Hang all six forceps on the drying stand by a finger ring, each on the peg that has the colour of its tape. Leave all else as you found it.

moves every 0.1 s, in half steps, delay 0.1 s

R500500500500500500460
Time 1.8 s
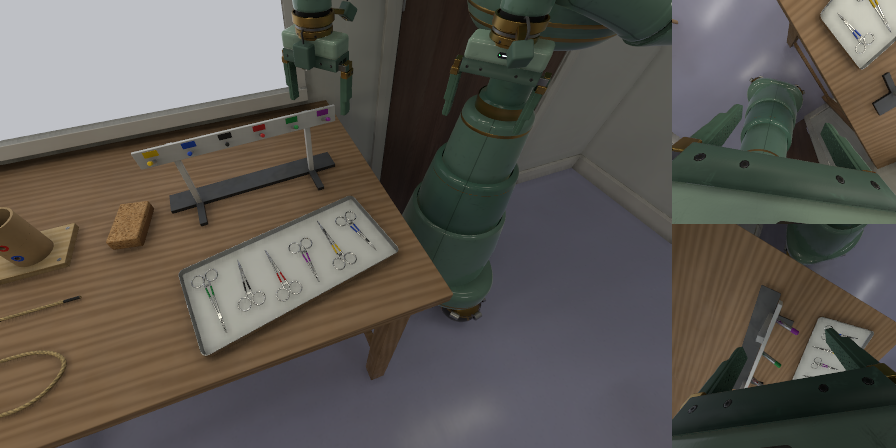C551 R489582393500600500586500448110e483507462 L562578369501600501414500551110e632538373

R496498491497504505460 L506500496
R487496478494510513460 L515498492
R474496454488516525461 L531498482
R460496429480522537500 L547500472
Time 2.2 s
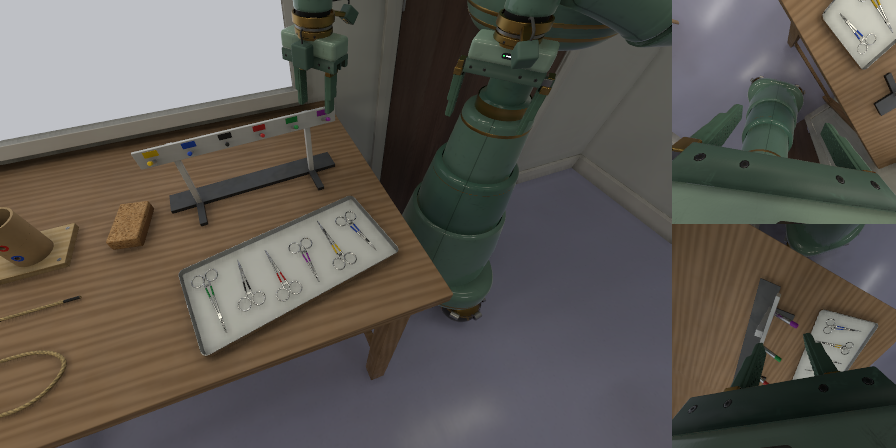C551 R487581391494600498583503444039e483508461 L564578368501600501414500551110e633539373

R452496412470522543500 L565500463
R450494408463516542500 L578500456
R455492411462508541500 L582500451
R462490414460500540500 L582500451
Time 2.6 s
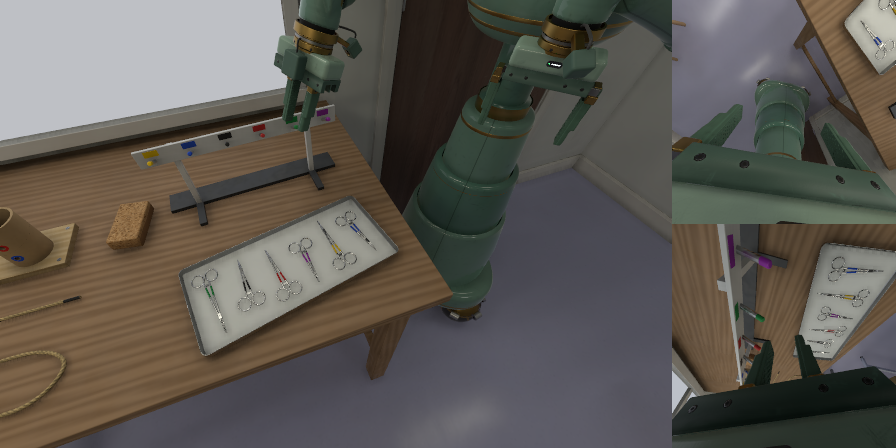C551 R477581373466592481572513432031e487514454 L578578360500600501414500551110e645540370

R468488415456492539500 L579500454
R474488418455486536500 L571500460
R482488420455480531500 L554500469
R492488422458474526500 L534500481
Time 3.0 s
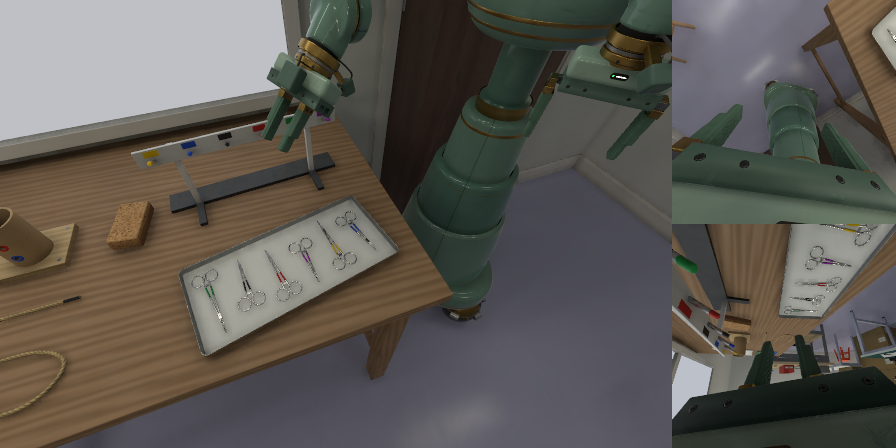C551 R470579356446571454573512433031e492519450 L593578350500600501414500551110e660538366

R498488428462468523500e506504487 L518500491
R506490434466464519500
R511492441471458513500
R517494448476456508500 L500500500
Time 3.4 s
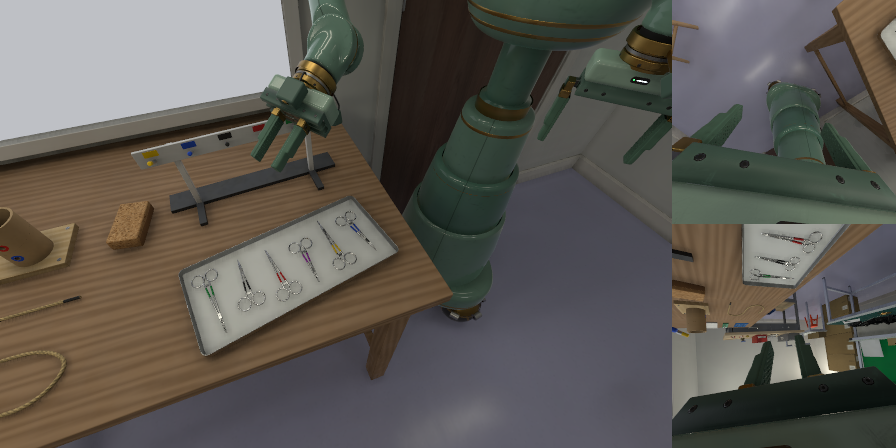C551 R470577341451547427585508448031e494521446 L596578349501600501414500551110e665537365

R518494455483456503500
R520498463490456497500
R519498471496454494500
R518502482504452491500
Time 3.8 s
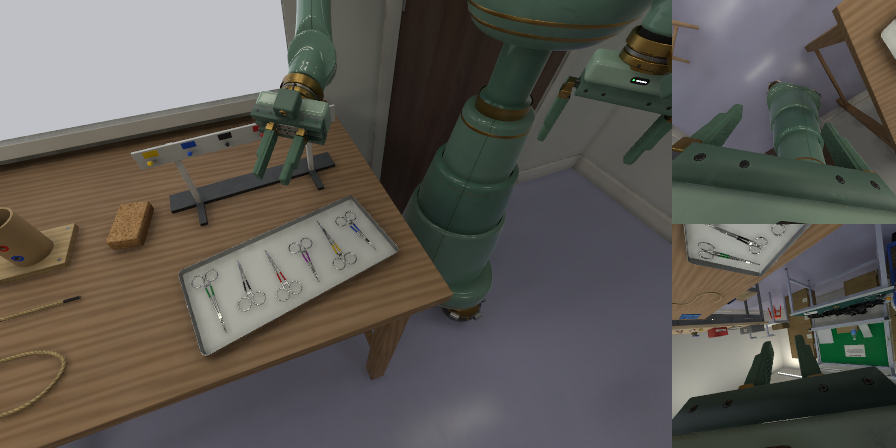C551 R473577332476538411597505475031e495521444 L596578348501600501414500551110e665537365

R519504494515448492500
R520504505522444495500
R523516516537442503500e457444456
R525536526555442511500e460432438
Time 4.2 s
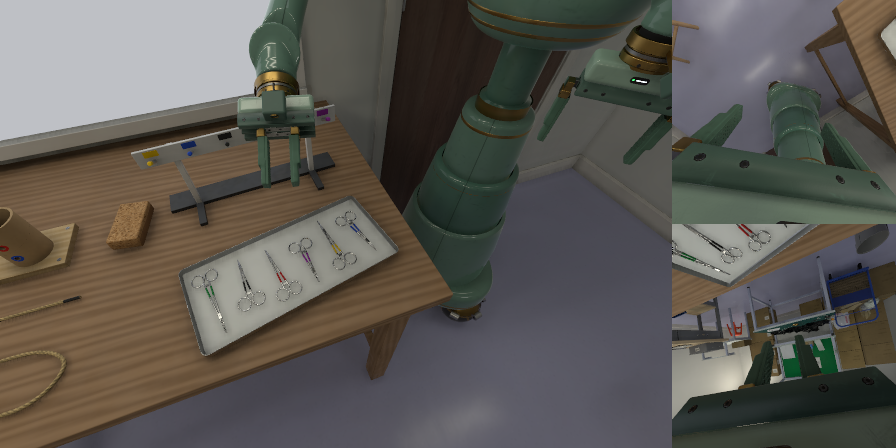C551 R478578331511549413599500513031e492518440 L596578348501600501414500551110e665537365

R521552535570452521500
R517562538579464530500
R514560543583478535500
R514552547588492539500
